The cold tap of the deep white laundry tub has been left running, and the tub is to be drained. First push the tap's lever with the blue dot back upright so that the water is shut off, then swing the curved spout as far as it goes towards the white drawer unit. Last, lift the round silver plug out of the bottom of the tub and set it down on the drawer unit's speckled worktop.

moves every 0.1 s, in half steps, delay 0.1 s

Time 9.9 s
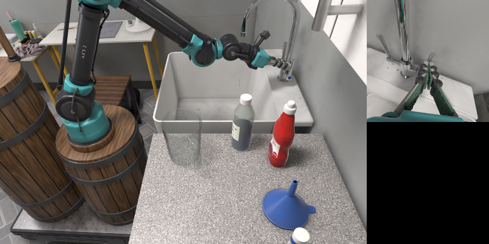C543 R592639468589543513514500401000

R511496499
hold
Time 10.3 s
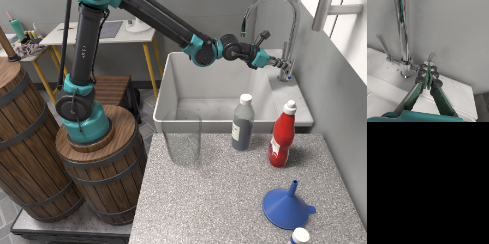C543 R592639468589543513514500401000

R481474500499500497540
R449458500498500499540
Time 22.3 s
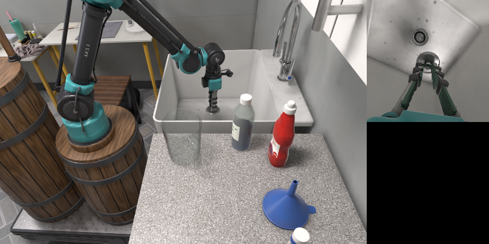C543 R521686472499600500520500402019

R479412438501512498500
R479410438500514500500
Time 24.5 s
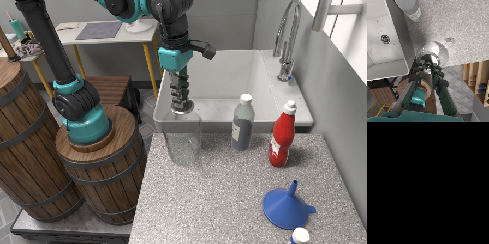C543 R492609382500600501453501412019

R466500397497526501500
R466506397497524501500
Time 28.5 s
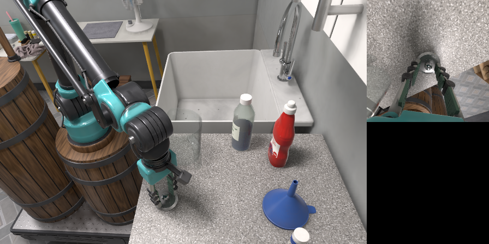C543 R478657341500600501426500433046

hold
hold
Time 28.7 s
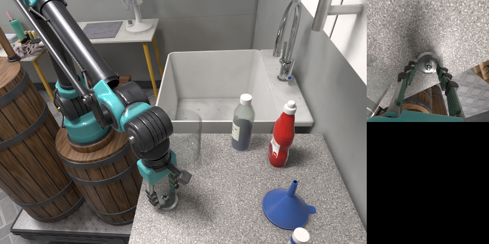C543 R478657341500600501426500433050

R499488502
R499476502
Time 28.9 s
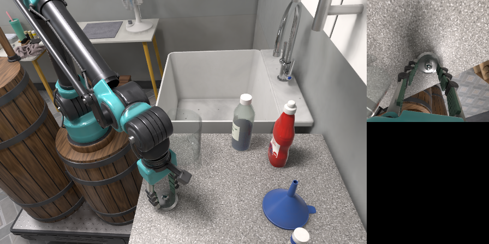C543 R478656341500600501426500433050

R497456503
R497430503
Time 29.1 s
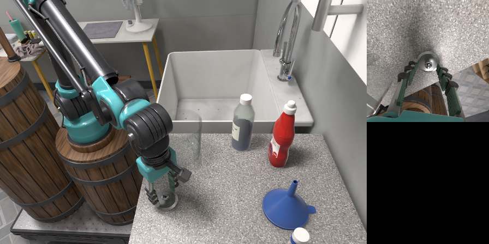C543 R478653341500600501426500433050

R492412510
R483406519
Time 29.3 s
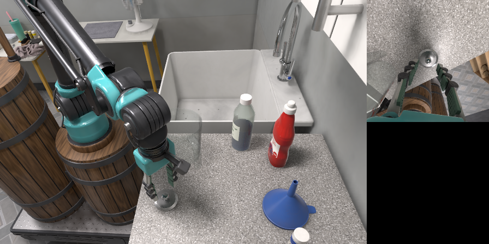C543 R478647341500600501426500433050

R476408526
R475414529
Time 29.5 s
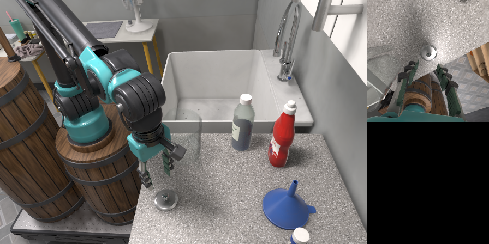C543 R475635343500600501426500433050

R476430528
R482450521
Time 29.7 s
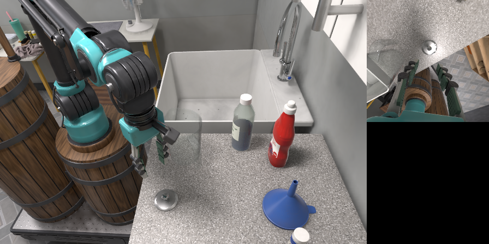C543 R473626346500600500426500433050

R490472511
R496488505
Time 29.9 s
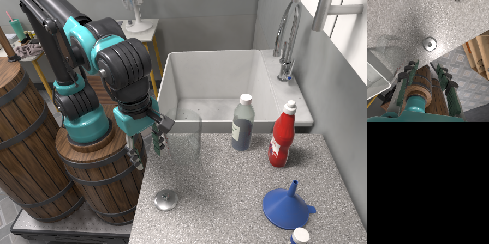C543 R471622348500600500426500433050

hold
hold
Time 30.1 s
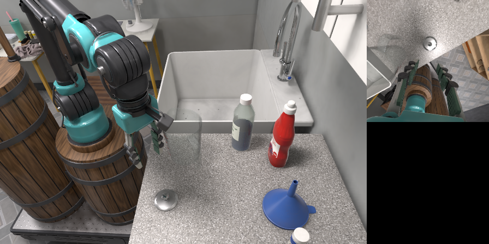C543 R471621348500600500426500433050

hold
hold
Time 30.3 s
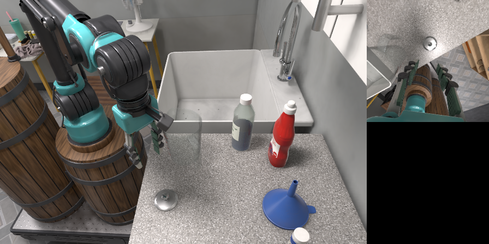C543 R471621348500600501426500433050

hold
hold
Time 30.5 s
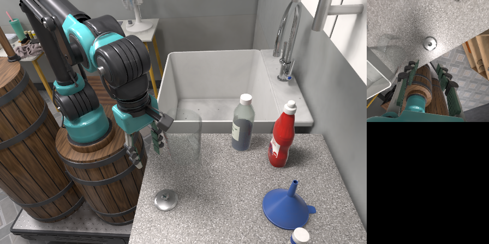C543 R471621348500600501426500433050

hold
hold
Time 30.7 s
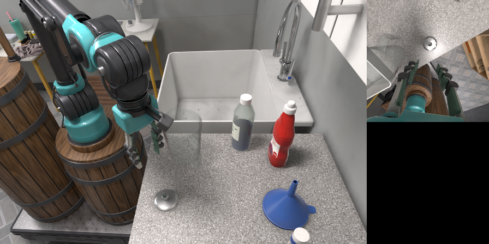C543 R471621348500600501426500433050

hold
hold
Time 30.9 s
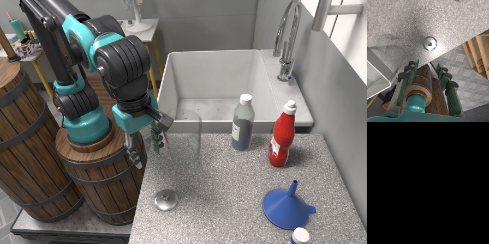C543 R471621348500600501426500433050

hold
hold
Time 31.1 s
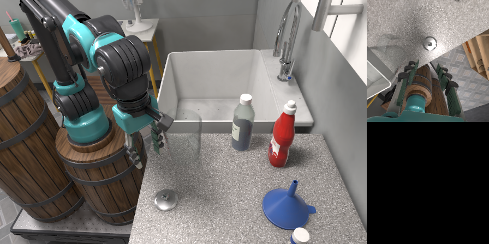C543 R471621348500600501426500433050

hold
hold
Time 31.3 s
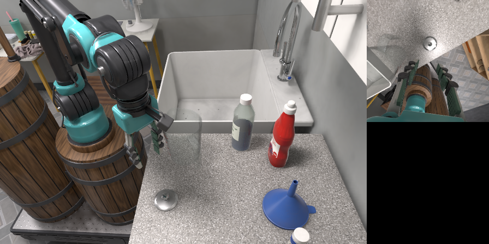C543 R471621348500600501426500433050

hold
hold
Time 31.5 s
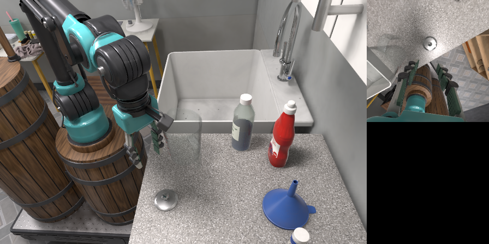C543 R471621348500600501426500433050

done
